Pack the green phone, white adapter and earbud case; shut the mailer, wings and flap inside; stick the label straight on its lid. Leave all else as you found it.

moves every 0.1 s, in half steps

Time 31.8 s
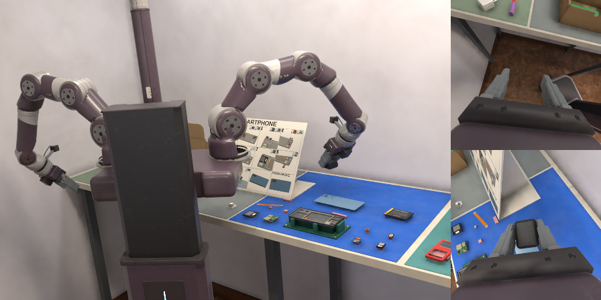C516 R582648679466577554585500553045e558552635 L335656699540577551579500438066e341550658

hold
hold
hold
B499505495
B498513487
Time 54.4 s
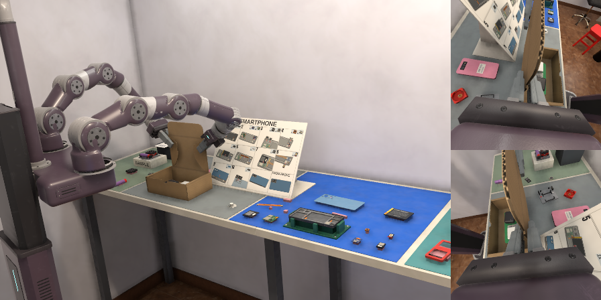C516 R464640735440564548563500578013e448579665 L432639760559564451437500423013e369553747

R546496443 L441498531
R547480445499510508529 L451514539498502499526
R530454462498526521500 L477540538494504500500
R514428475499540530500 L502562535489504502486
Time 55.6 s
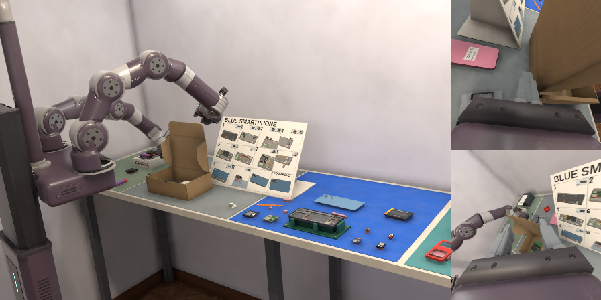C516 R470602724475534591584554502055e438539644 L439666765555557440432489427000e374593754

R473466541500552539500 L517506485
R465476551498552538500 L503498497500500500500
R461486558498554538500
R461492562499554536496 L497498497
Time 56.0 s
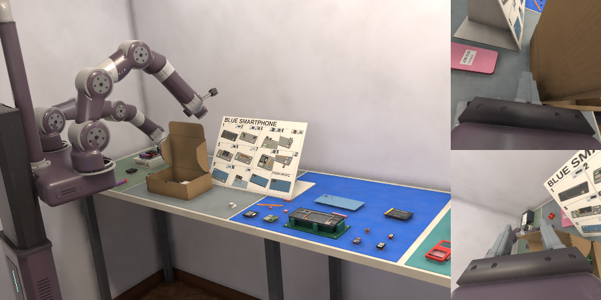C516 R463596735504531595559576473055e423531647 L441667764555557440432488427000e375594753

R462496560498554538500
R462500558498554538500
R462500560499554536500
R461502558499550532495
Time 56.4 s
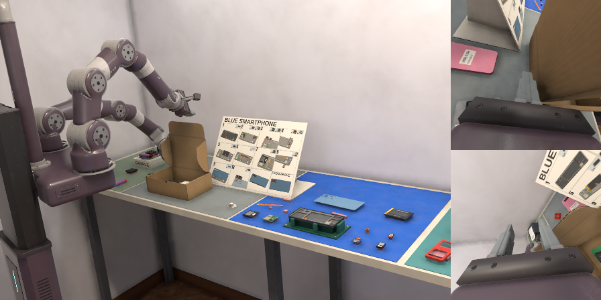C516 R456596749532537588520588456051e410529654 L441667764555557440432488427000e375594753

R459504555499544530500
R460504553498540527500
R462504554498540527500
R463508552499544530500
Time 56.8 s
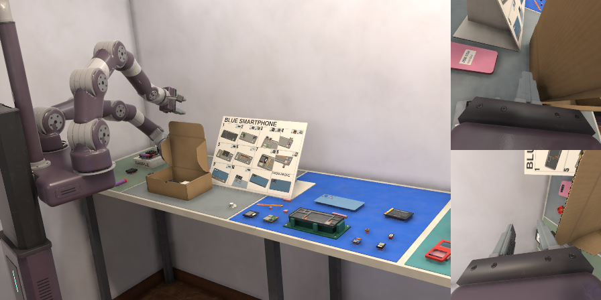C516 R447597761548546575485588455046e402530664 L441667764555557440433489427000e375594753

R467510541498538527500
R480506518499520515500
R496500500
hold
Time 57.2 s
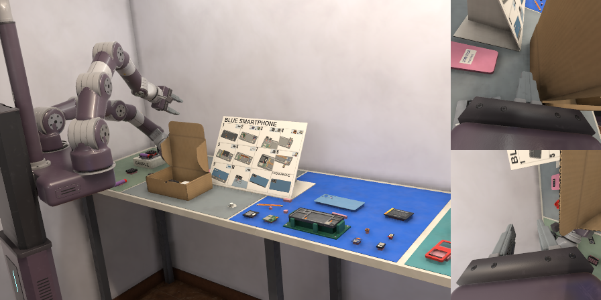C516 R442599768554553565467585458046e399532672 L441667764555557440433488427000e375593753

R502498494502500501500
hold
hold
R496512499 L492500499500498500500
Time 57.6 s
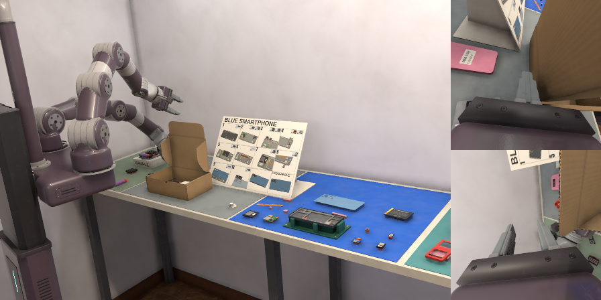C516 R443599768554553566466585459046e399532672 L441667764555557440433488427000e375594753

R494526500500498500500 L485500499500496500500
R494532500 L483500500
R494532498500498500500 L485502499500498500500
R490522492503498499500 L490500498500498500500
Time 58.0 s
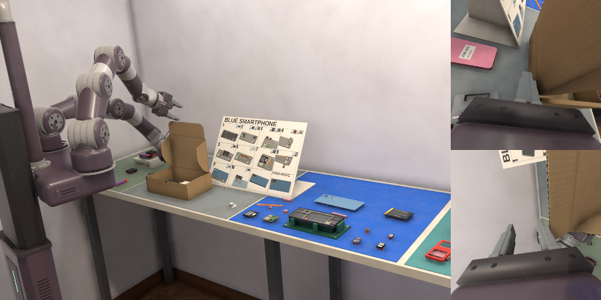C516 R441606768553553566467585458046e399535674 L438668764557557441434488426000e374592754

R487512484503498497500
R482504476507500494500
R480504469513500490500e484508485
R478506468518500486500
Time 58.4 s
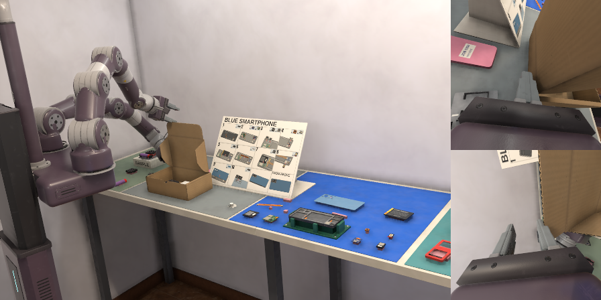C516 R438607764555546569472589463045e397536671 L437668764557557441435488425000e374591754

R478510468522500483500
R478518468518500486500
R479530466513500490500
R480544469503500497500
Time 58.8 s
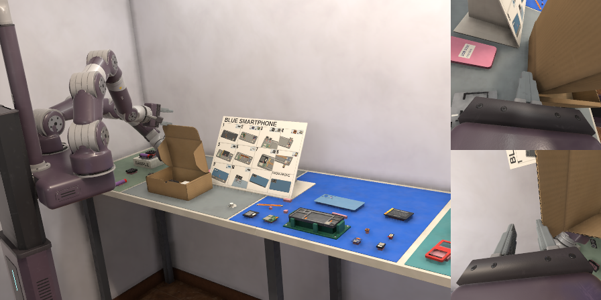C516 R432607757559529575482596477042e393538670 L437667764557557441434488425000e374591754

R483558472492500503500
R487560478485500511500
R488548480479500515500
R487542478473500520500
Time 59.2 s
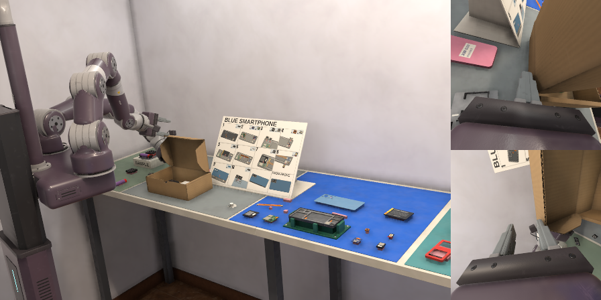C516 R429618753557540572475592469045e392539671 L437668764557557441435488425000e374592754

R488540476470502523500
R491542479470502523500
R494542483470500523500
R492544482472500523500
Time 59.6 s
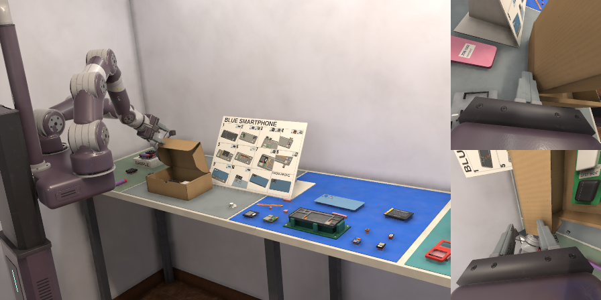C516 R426627750549563561461578451046e393537671 L437668764557557441435488425000e374591754

R489546479472500522496
R484546475476500518500
R483546472481500516500
R485544473488500508500
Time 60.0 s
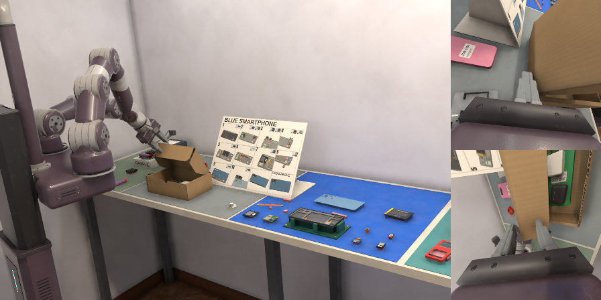C516 R422636745538578549451562439041e395537674 L437668764557557441435488425000e374591754

R487542473
R488544476
R489544479500500500500
R490546481497500503500
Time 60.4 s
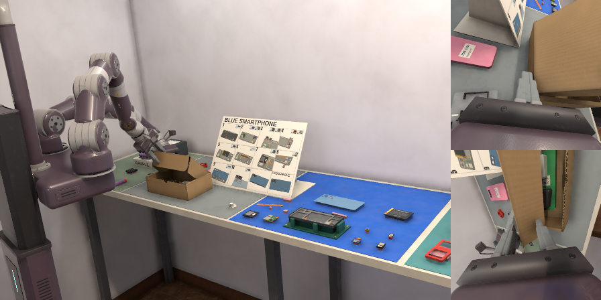C516 R419645741537580547450560437042e394541676 L437668764557557441434488425000e374591754

R492546486493500506500
R492546486488500508500
R492540486486500509490
R491526486488500508490
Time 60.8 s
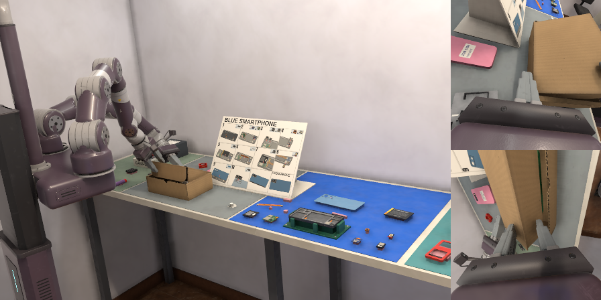C516 R417655738532586540447552433039e394545679 L437668764557557441435488425000e374591754

R491510484494500504495
R492500486
hold
hold
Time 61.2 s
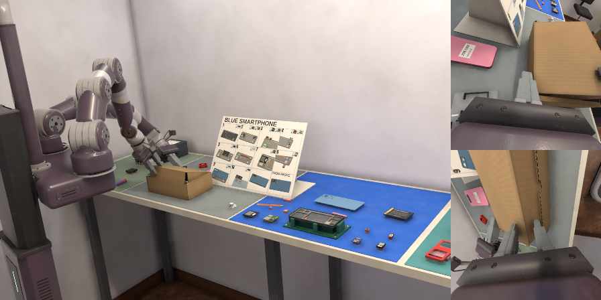C516 R416656736530587538446549431034e394545680 L437668764557557441435488425000e374591754

hold
hold
hold
R501500496500500500505
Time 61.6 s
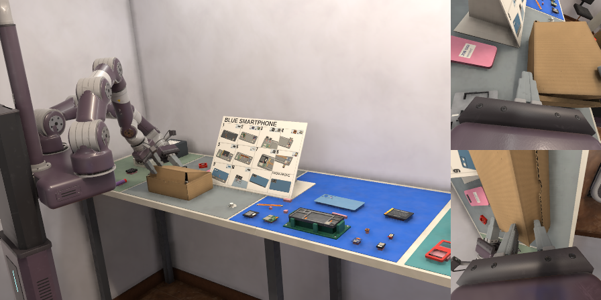C516 R416656736530587538446549431034e394545680 L437668764557557441435488425000e374591754

hold
L500498496
R499498497500500500497
hold
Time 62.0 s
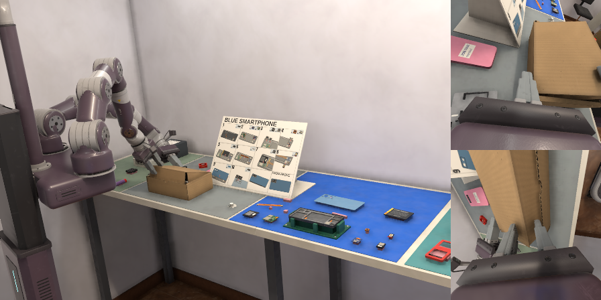C516 R416656736530587538446548431036e394545680 L437668764557557441435488425000e374591754

hold
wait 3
R497502492
R492504488500500500515
R489506483
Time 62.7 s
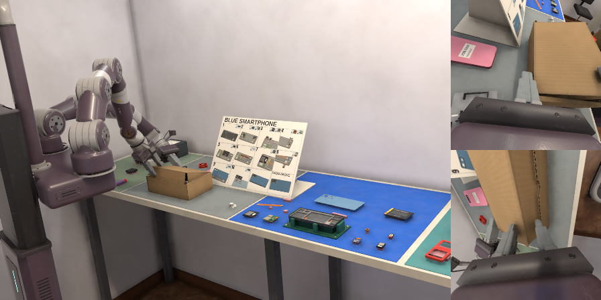C516 R415657735530587538446548431051e394545680 L437668764557557441434488425000e374591754

R491508486500500500515
R492520486
R494530487
R495532490
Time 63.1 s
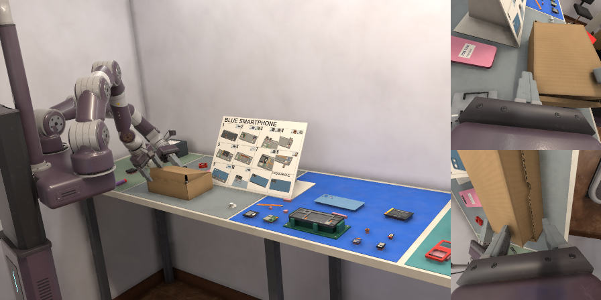C516 R413661733530587538446549431066e393548680 L437668764557557441434488425000e374591754

R495532492
R497530492
R498526493
R500514496
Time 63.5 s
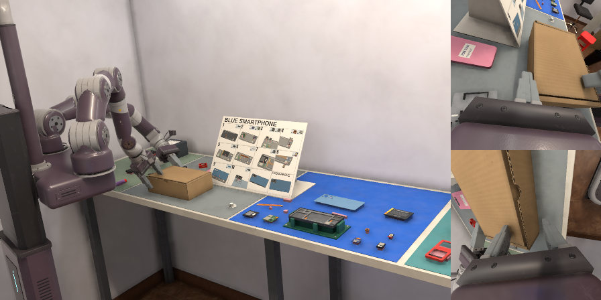C516 R413668732530587538446549431066e393554682 L437668764557557441435488425000e374591754

R500504496
hold
hold
R498464489e499470480 L486482514
